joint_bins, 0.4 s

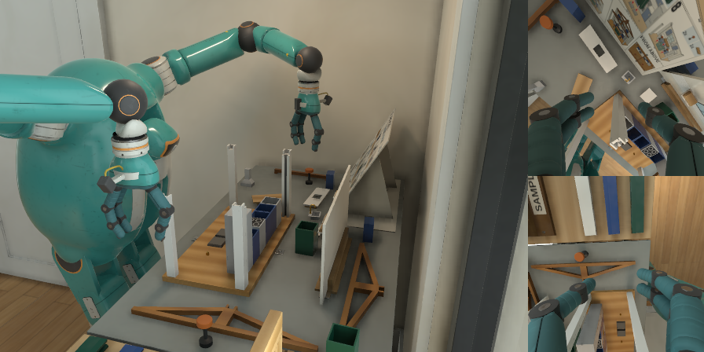R joints 85 103 -72 129 -75 82 45, 319 -350 208, 0 0 -100, -100 -1 0, 57, tips 0 -37 145, 12 37 146, -12 37 146. L joints 108 69 -98 94 -70 79 0, 485 262 213, -1 0 -100, 73 -68 -1, 61, tips 0 40 145, 12 -38 147, -12 -39 147. Torso joints 486. Base. Camera 759 -970 584, -29 89 -35, 95 31 -1

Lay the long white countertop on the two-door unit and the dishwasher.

128 128 128 128 128 128 128 116 128 128 128 128 128 128 128 128 128 101 138 112 102 124 103 187 125 128 128 128 128 128 128 128 128 128 128 128 128 128
